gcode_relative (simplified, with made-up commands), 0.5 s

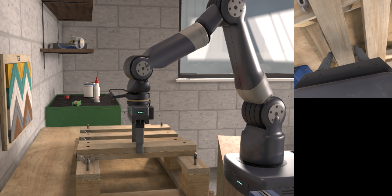R 504 100 146, 1 0 -100, 0 -100 0, 69. Base. Camera 634 1035 403, -16 -98 -13, -99 17 1

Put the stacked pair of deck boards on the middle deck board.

G91 G1 X0.8 Y-0.3 Z-11.1
